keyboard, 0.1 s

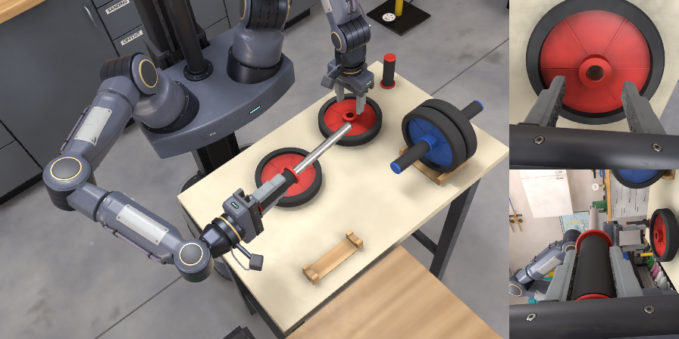R -77 810 544, 74 0 68, 0 100 0, 30. L 102 953 880, 0 100 0, -67 0 74, 56. Camera 1037, -13 80 58, 99 15 0

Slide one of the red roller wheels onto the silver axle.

R> x30
